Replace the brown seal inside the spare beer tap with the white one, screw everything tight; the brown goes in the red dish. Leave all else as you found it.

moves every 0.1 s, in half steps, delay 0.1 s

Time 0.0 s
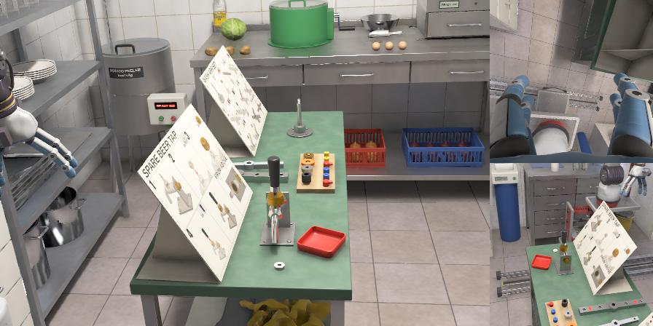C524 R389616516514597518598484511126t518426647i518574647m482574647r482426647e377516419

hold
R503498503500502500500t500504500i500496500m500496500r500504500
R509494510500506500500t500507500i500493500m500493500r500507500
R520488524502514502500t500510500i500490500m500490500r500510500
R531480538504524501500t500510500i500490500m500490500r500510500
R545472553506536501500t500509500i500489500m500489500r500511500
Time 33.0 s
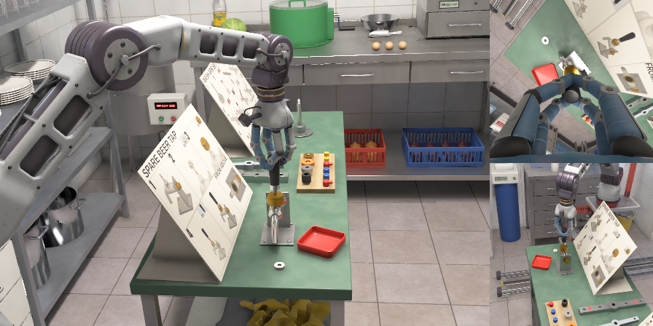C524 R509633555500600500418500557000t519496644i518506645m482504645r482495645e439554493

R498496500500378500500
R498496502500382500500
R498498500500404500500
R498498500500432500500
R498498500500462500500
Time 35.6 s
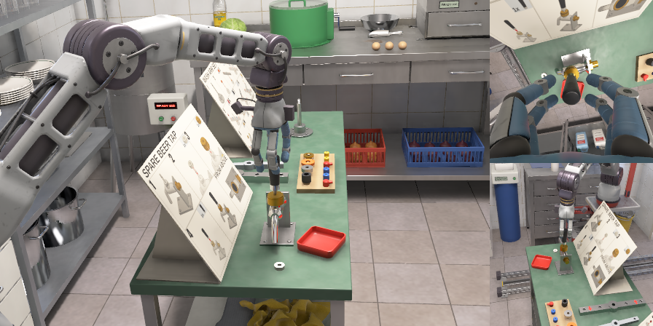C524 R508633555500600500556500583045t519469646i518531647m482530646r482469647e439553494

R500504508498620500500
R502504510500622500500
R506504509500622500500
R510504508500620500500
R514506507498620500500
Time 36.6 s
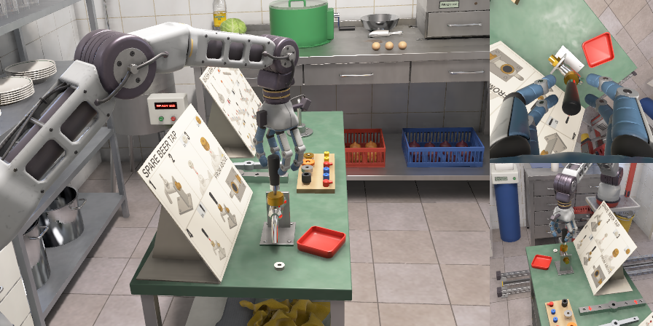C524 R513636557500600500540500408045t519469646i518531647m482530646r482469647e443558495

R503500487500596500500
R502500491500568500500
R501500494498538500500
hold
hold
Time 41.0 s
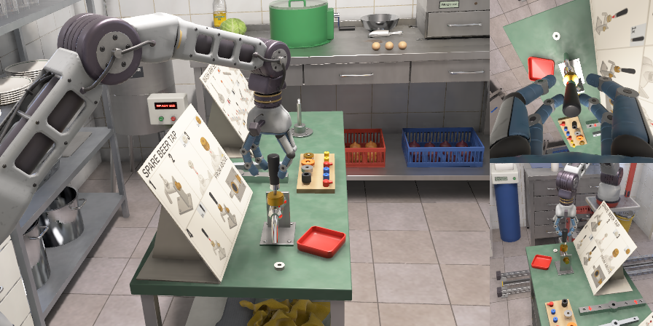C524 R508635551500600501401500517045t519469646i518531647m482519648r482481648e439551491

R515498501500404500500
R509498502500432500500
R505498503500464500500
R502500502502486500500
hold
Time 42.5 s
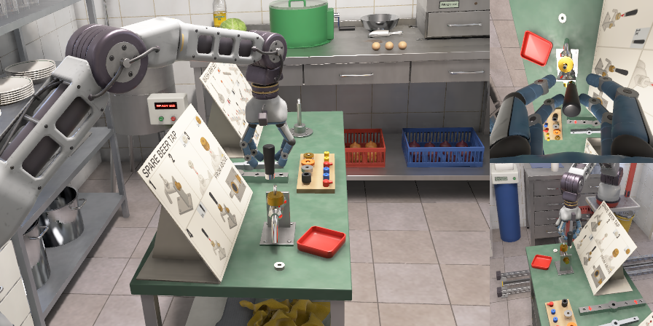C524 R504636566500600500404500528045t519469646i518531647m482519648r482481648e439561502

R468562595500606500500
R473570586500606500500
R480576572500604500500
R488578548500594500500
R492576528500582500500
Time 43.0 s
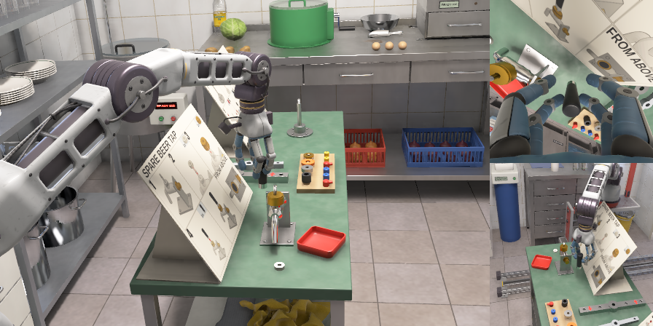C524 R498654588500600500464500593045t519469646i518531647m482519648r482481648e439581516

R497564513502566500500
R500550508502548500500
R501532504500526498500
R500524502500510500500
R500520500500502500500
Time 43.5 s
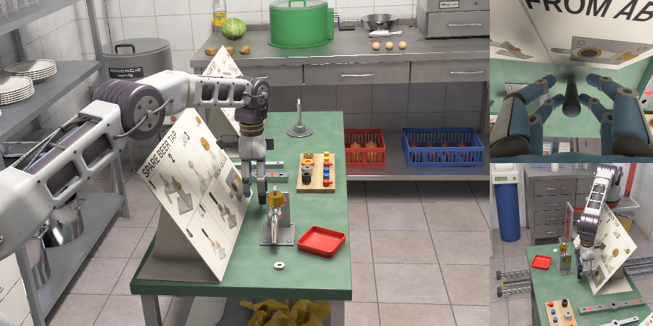C524 R497667591500600500508500600045t519469646i518531647m482519648r482481648e440587518

R502514500
R500510500
hold
hold
hold
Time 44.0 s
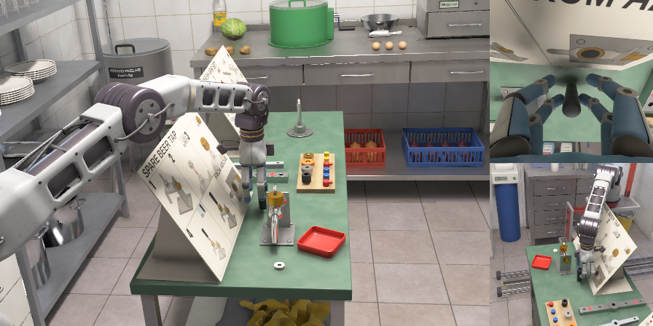C524 R497670591500600500508500600045t519469646i518531647m482519648r482481648e440588518

Rm500497499r500503499
R500502500500502500500m500499500r500501500
Rt500499500i500501500m500501500r500499500
Rr500499500
Rt500498500i500502500m500501500r500499500
R500498500t500498500i500502500m500501500r500498500
R500488500t500497500i500504500m500504500r500497500
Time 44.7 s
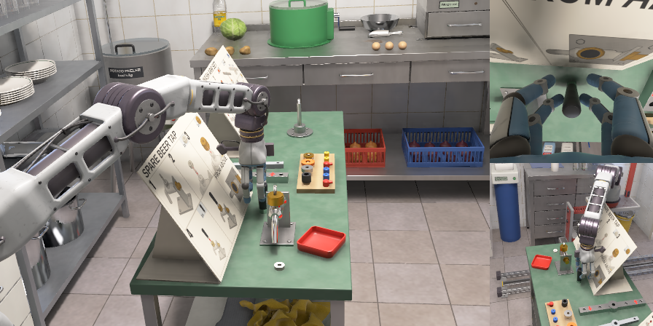C524 R497670591500600500509500600048t519468646i518532647m482521648r482479648e440588518

R500476500500502500500t500498500i500502500m500503500
R500458500t500499500i500501500m500503499r500497499
R500446500500504500500t500501500i500499500m500504499r500496499
R500442500500522500500t500502500i500498500m500506499r500493499
R500446500500546500500t500503500i500497500m500507499r500493499
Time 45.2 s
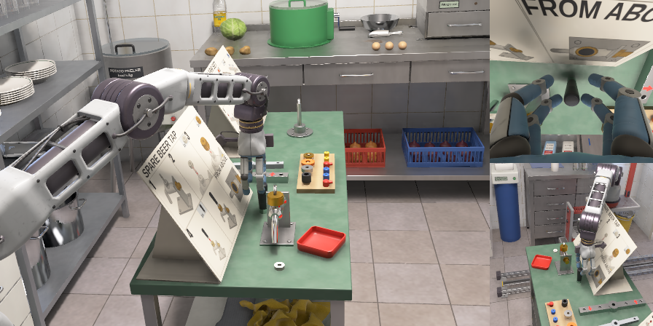C524 R497661590500600500512500599051t519467646i518534646m482525647r482475647e439584517

R501448496500572500500i500497500
R504450489500592500500t500502500r500498500
R508454480500602500500m500501500
R510458471498606500500
R513468460498606500500
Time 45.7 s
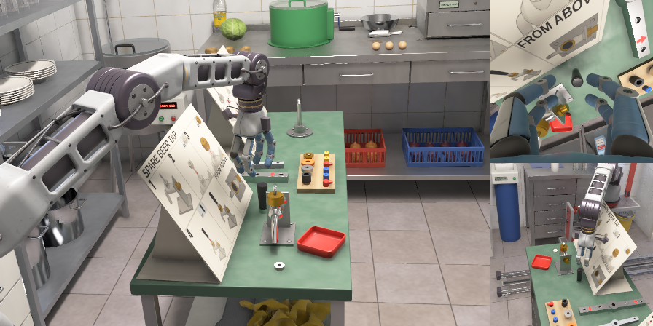C524 R498648588500600501575499566046t519469646i518531647m482531647r482469647e439577514

R516474453500606500500
R517478447500606500500
R518482443500606500500
R519484440498606500500
R519484440498606500500
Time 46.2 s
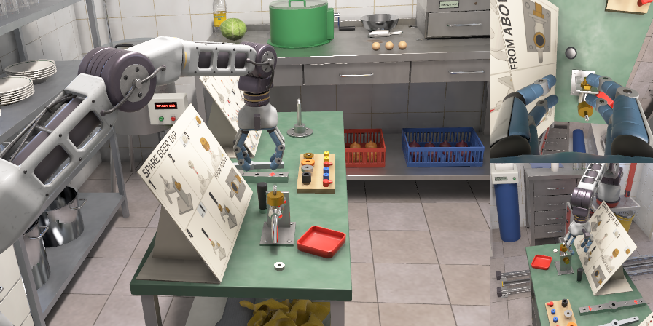C524 R502642575500600501598500478045t519470646i518531647m482531647r482469647e439565505

R520484442498606500500
R518484443500606500500
R516490445498606500500
R516498451498606500500
R514512462498606498500
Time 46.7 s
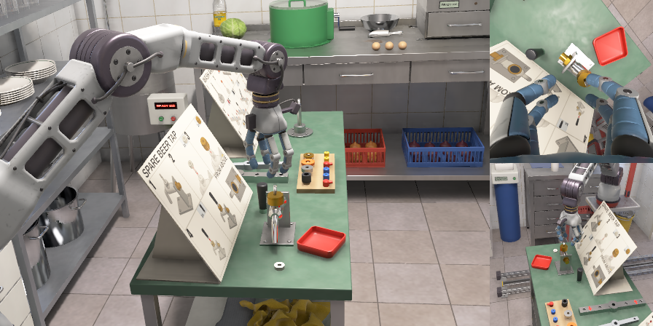C524 R507639560500600500539501408045t519470646i518531647m482531647r482469647e440557496

R508526472498606498500
R505542485498600500500
R501548494500590500500
R500550500500566500500
R498546500500540500500
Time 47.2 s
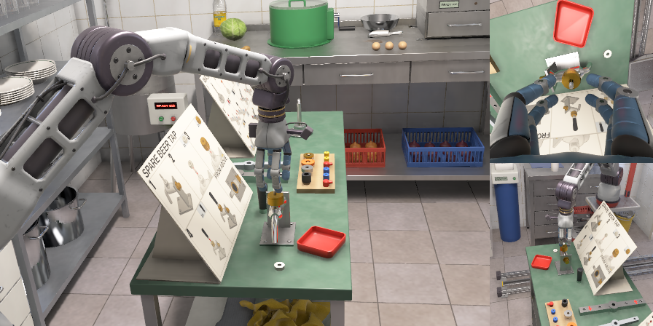C524 R509647555500600500456500410045t519470646i518531647m482531647r482469647e442557495

R500538500500518500500
R500526500
R500514500
hold
hold
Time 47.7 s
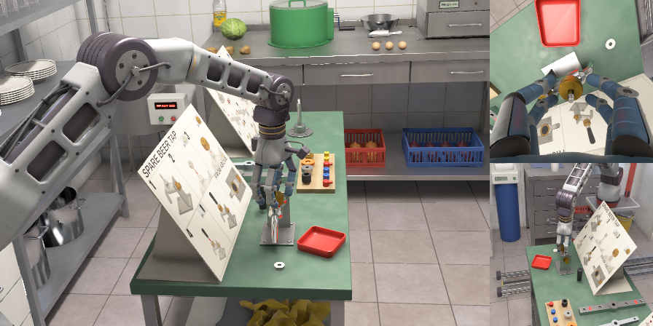C524 R509655555500600500445500416045t519470646i518531647m482531647r482469647e443559496

Rt500501500i500498500m500498500r500502500
Rt500505500i500495500m500495500r500506500
Rm500495500
R500500500500498500500t500505500i500495500m500495500r500506500
Rt500505500i500495500m500495500r500506500
Rt500505500i500495500m500495500r500506500
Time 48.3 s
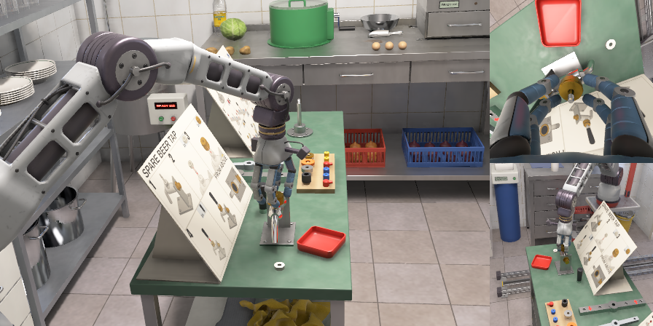C524 R509655555500600500446500416033t519476646i518525647m482525647r482476647e443559496

Rt500505500i500495500m500495500r500506500
R500500500500498500500t500505500i500495500m500495500r500506500
Rt500499500i500495500m500495500r500506500
Rt500499500i500495500m500495500r500503500
Ri500500499m500495500r500501499
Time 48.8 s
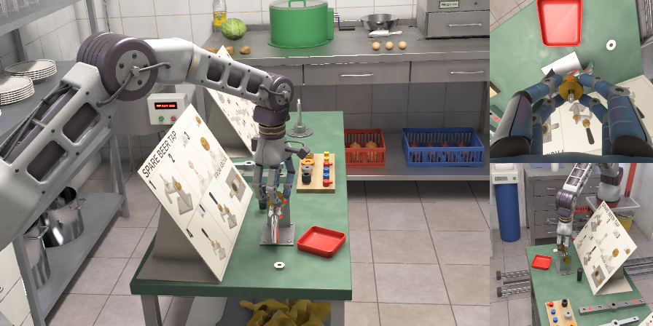C524 R509655555500600500447500415025t519478647i518519647m482518647r482482648e443559496

R500502500500498500500i500501500m500495500
Rt500503499i500496499m500497499r500506498
R500500500500496500500t500508497i500488496m500491496r500513495
R500500500500488500500t500511496i500483494m500487494r500518494
R500500500500476500500
R500498500500454500500t500508498
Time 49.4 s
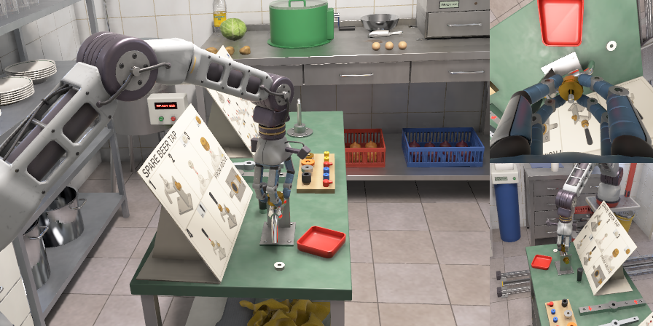C524 R509655555500600500452500412021t519481646i518518646m482515646r482484646e443560496

R500498500500430500500m500487495
R500498500500406500500i500484495
R500498500502390500500t499508497i500483494r500516494
R500498502502382500500t499509497i500482493m500485494r500517493
R500498502502378500500t499510496i500480492m500483493r500519492
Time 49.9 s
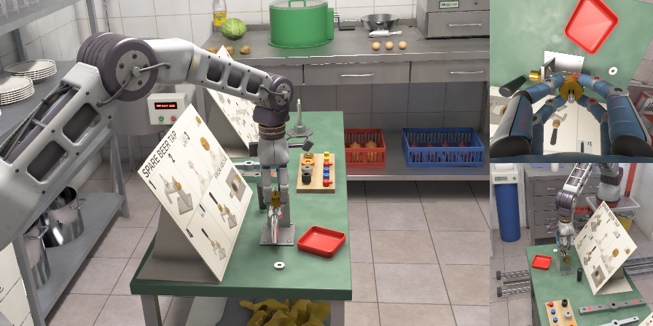C524 R509655555500600500525500403020t519482646i518518646m482515646r482484647e443559496

R500498502500378500500t500511496i500479491m500482492r500521491
R500498502500378500500i500478491m500481492r500520491
R500498502500378500500i500479491
R498498502502378502500i500480492
R498498502502380502500
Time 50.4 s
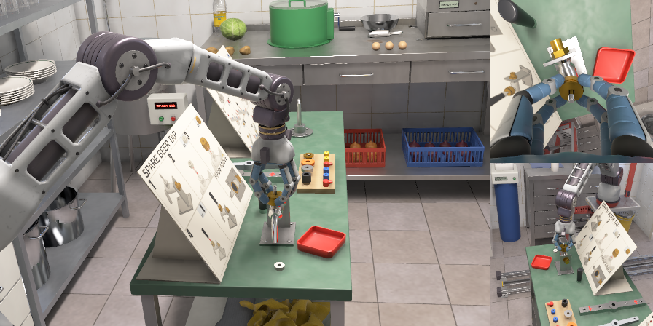C524 R509655555501600500597499476019t519483646i518518646m482515646r482485646e443559496

R499498504502380502500
R499498504500378500500
R497498503500378500500t499510496i500478491m500482492
R497498503500378500500
R497498503500378502500i500479492
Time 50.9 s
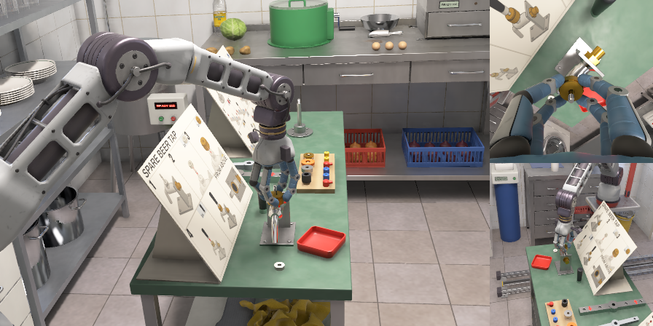C524 R509655555501600500568500573019t519483646i518518646m482515646r482485646e443559496

R497498503500378502500
R496498501500380502500
R496498501502380502500
R494498501500378502500
R496498499500378500500
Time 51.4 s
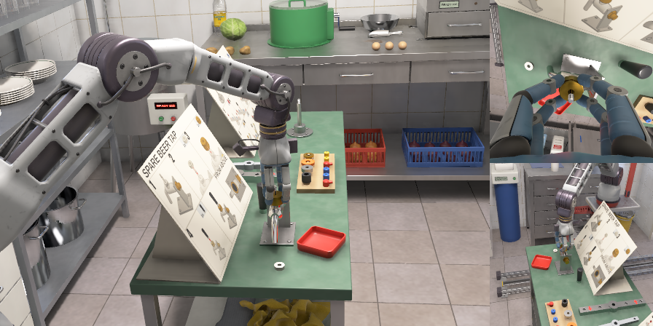C524 R509655555500600501468499595019t519483646i518517647m482514646r482484646e443560496

R496498499500378500500
R496498499500378500500
R496498499500378502500
R498496498500378502500
R498496498500384500500
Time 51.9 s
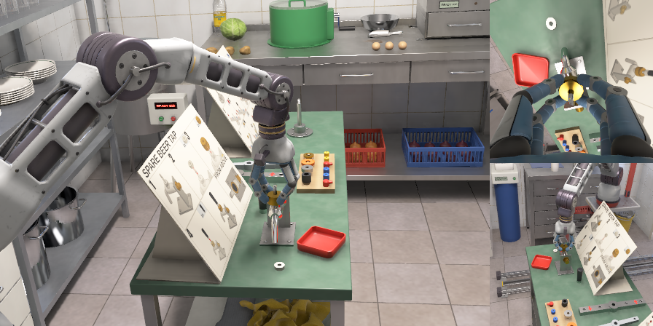C524 R509654555500600500401500516019t519482646i518517646m482514646r482484647e443560496

R498498498500404500500
R500498498500432500500
R500498500500464502500
R500496500500486500500
hold
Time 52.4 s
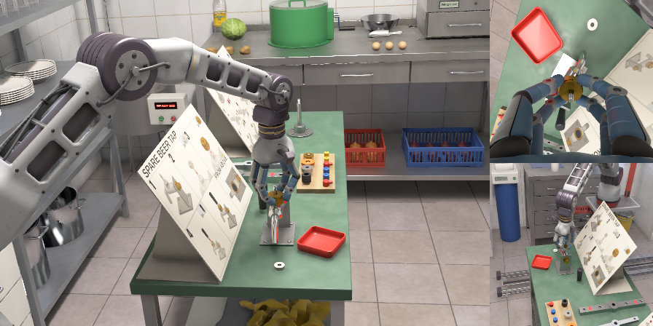C524 R509654555500600500411500455019t519482646i518517647m482514646r482484646e443560496

hold
Rt499508497i501485494m501487495r501515494
Rt500503499i500495498m500495498r500505498
R500498500500502500500t500499500i500501500m500501500r500499500
R500498500500504500500
R500498500500512500500t500499500
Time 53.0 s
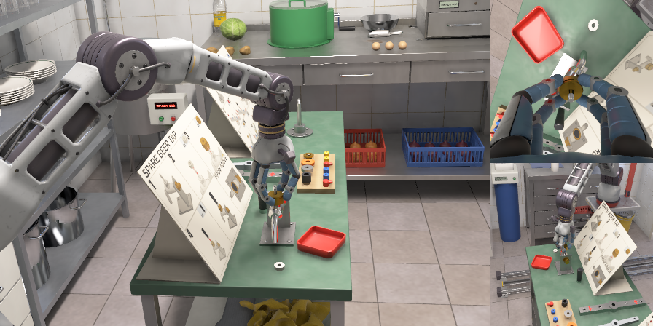C524 R509654555500600500410500456023t519480646i518519647m482516646r482482647e442559496

R500498498500524500500t500499500i500501500m500500499r500499500
R500500498500548500500t500497500i500502500m500502500r500497500
R500500500500570500500t500493500i500508500m500509500r500491500
R500500500500594500500t499493500i500509499m500510500r500491499
R500500500500610500500t499496500i500505500r500492499
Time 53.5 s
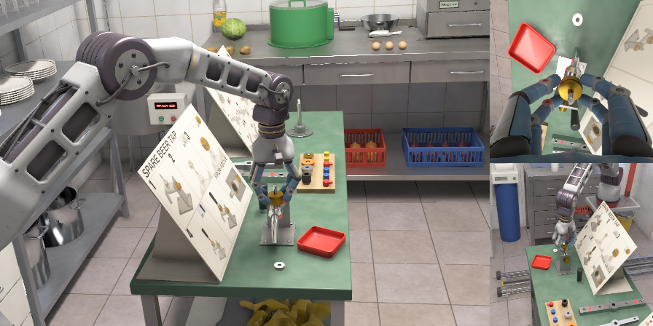C524 R509654555500600500400500503035t519474646i518525647m482523646r482476647e442559496

R500500500500620500500t499500500m500503500r500498500
R500502500500622500500
R500500500498622500500i500499500
R500500500498620500500
R500500500500620500500r500501500
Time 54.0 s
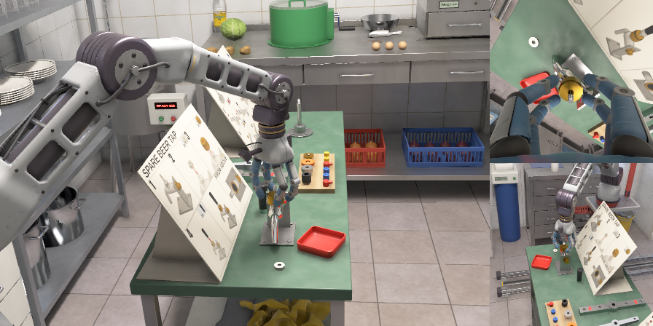C524 R509654555500600500455500589037t518474646i518526647m482526646r482473647e442559496

R500500500500622500500
R500500500500622500500
R500500500500622500500
R500500500500622500500
R500500500498622500500
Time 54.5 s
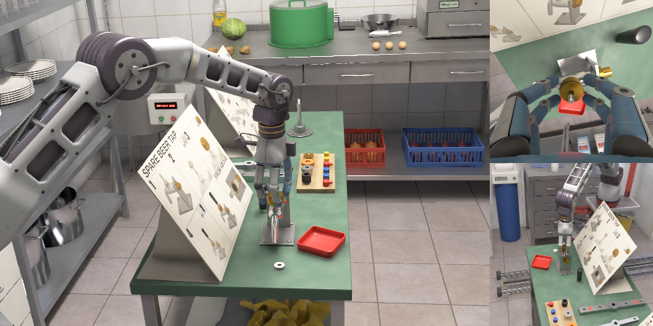C524 R509654555500600501557499582036t518474646i518526647m482526646r482474647e442559496

R500500500498622500500
R500500500500622500500
R500500500500622500500
R500500500500620500500
R500500500498620500500
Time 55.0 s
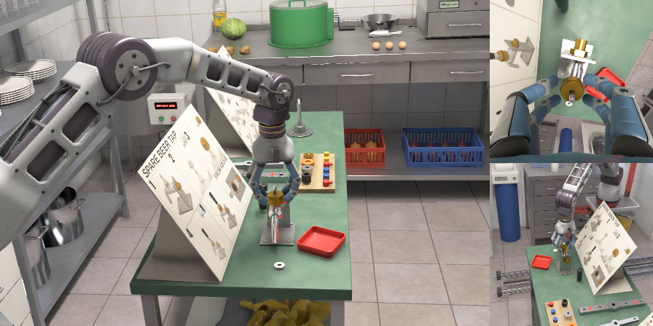C524 R509654555500600501599500489036t518474646i518526647m482526646r482474647e443559496

R500500500498622500500
R500500500498622498500
R500500500500622498500
R500500500500622500500
R500500500500622500500
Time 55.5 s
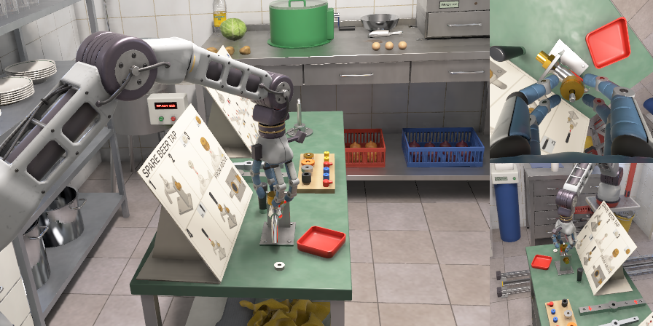C524 R509654555500600501537500407036t518474646i518526647m482526646r482474647e443559496

R500500500498622500500
R498500500498616500500
R500500500500596500500
R500500500500568500500
R500500500500538500500
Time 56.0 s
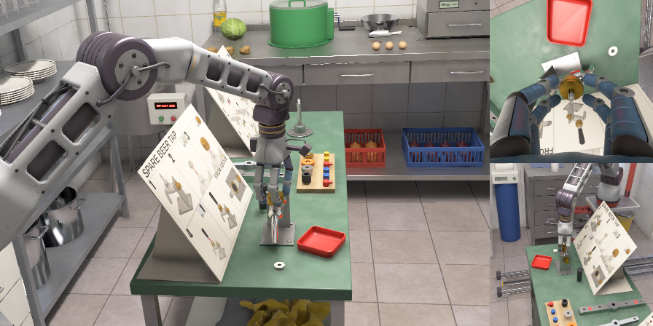C524 R509654555500600501450501413036t518474646i518526647m482526646r482474647e443559496

hold
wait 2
Rt500501500i500498500m500499500r500502500
Rt500504500i500495500m500496500r500505500
R500500500500498500500i500495500r500505500
Rt500504500i500495500m500496500r500505500
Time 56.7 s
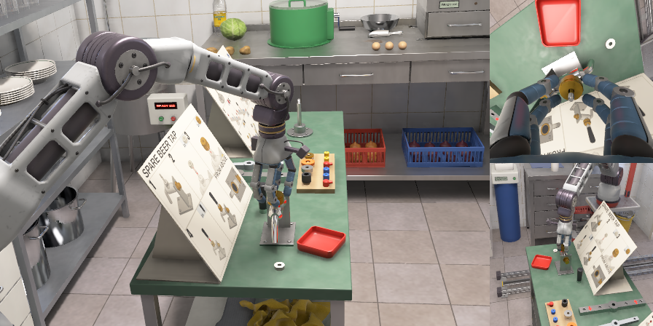C524 R508654555500600501445500416032t518476646i518523647m482524646r482477647e442559496

Rt500504500i500494500m500496500r500505500
Rt500504500i500495500m500496500r500505500
R500500500500498500500t500499500i500499500m500496500r500505500
R500500500500496500500m500496500r500505500
R500500500500488500500m500496500r500501500
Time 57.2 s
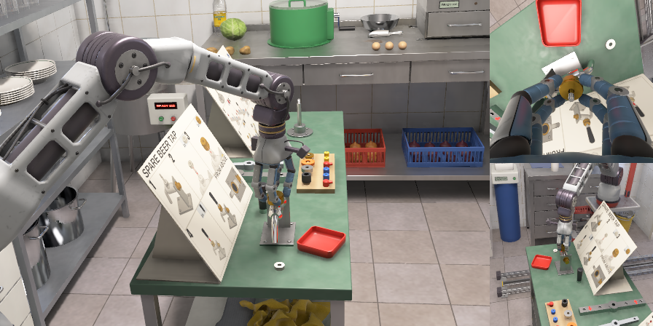C524 R509654555500600501446501416026t518478647i518520647m482519646r482482647e443559496

R500500500500476500500m500496500
R500500500500452500500t500501500i500497499m500499500r500503499
R500500500500430500500t500506498i500489496m500493497r500511496
R502500500500406500500t500511496i500482493m500486494r500518493
R502500500502390500500t500514495i500477491m500482492r500521491
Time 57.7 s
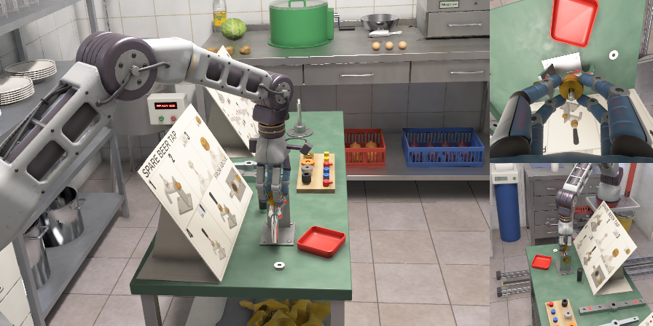C524 R508654555500600500483500401025t518479646i518520647m482515646r482485646e443559496

R502498502502380500500t500512496r500519492
R502498502502378500500r500517492
R502498502502378500500
R503498503502380500500
R501498504502378500500
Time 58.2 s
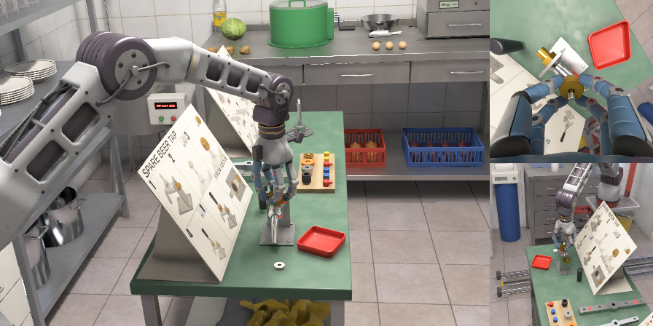C524 R508654555500600500577500437023t519481646i518519647m482513645r482488646e443559496

R501498504502378500500
R501498506502378500500
R499498506500378502500
R499498506500378502500
R497498505502378502500
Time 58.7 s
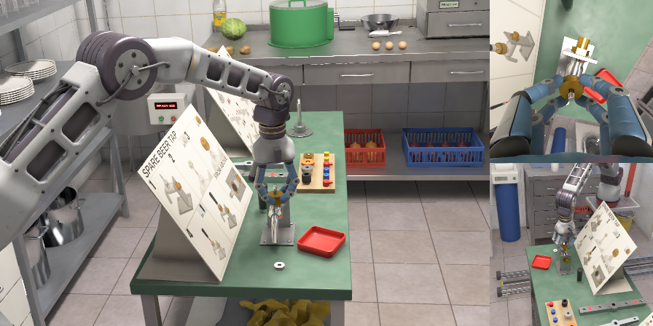C524 R509654554500600500593500538023t519481646i518519647m482513645r482488646e443559496

R495498505502378500500
R495498505502378500500
R495498503500378502500
R495498503500378502500
R492498502500378502500
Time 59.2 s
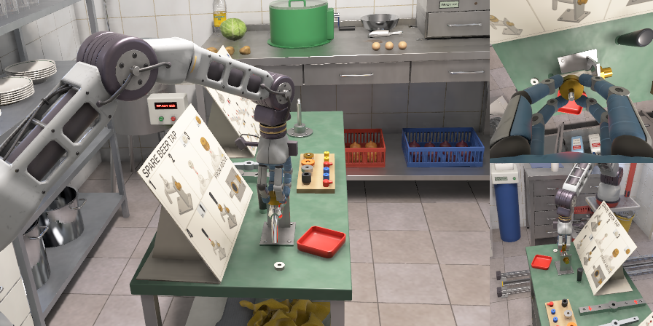C524 R510654555500600500510500599023t519481646i518519647m482513645r482488646e443560496

R492498502500378500500
R492498500500378500500
R494498499500378502500
R493498497500378502500i500478491m500486494
R493498497500378500500
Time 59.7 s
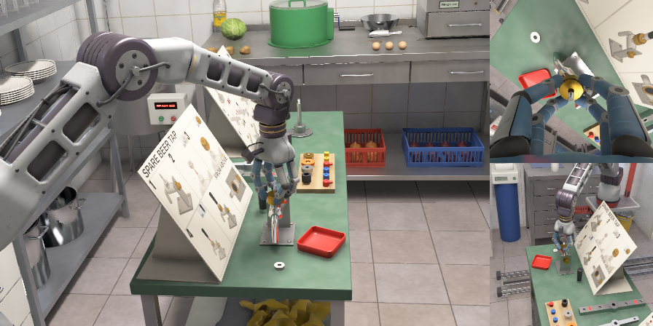C524 R509654556500600501417500556023t519480646i518519647m482512645r482487646e443560496

R495498497500378500500
R497498497500384500500
R497498497500404502500
R499498496500432500500
R499498496500464500500
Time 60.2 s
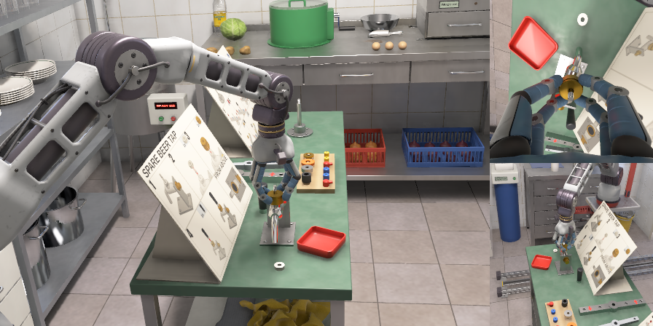C524 R509654556500600501407500464023t519480646i518519647m482512645r482487646e442559496

R500498498500486500500
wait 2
Rt500509497i500484494m500490496r500513495
Rt500503499i500494499m500497499r500505499
Rt500499500i500501500m500501500r500499500
R502500498500504500500
R502500498500514500500t500499500
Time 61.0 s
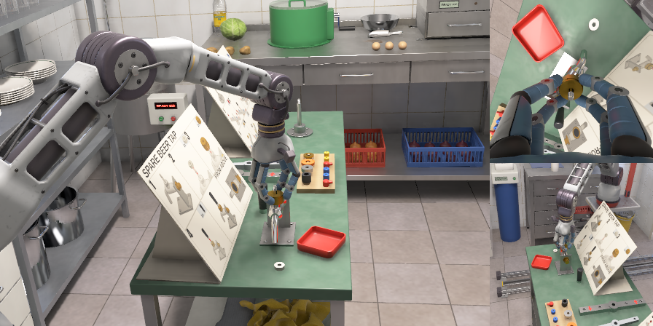C524 R508654556500600501411501454026t519479646i518520647m482514646r482485646e442559496

R501500496498528500500t500499500i500500499m500501500r500499500
R501500496498550500500t500497500i500502500m500503500r500497500
R502500498500570500500t500494500i500506500m500509500r500491500
R502500498500596500500t500494500m500513500r500487500
R500500498500614500500t500497500i500504500m500511501r500487500
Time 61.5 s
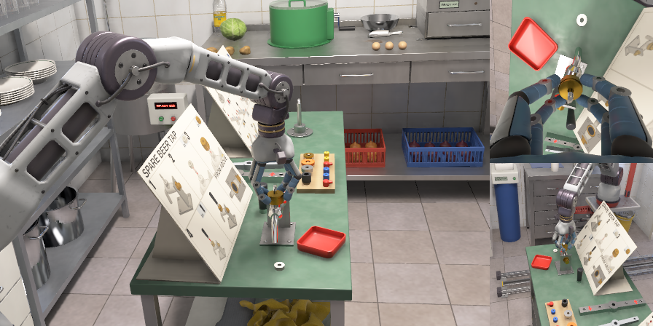C524 R509654555500600500400501492034t519474646i518524647m482519645r482480646e442559496

R500500500500622500500t499500500m500505501r500494500
R500500500500622500500t500502500r500499500
R500500500498622500500t500502500r500503500
R500500500498622500500
R500500500500620500500
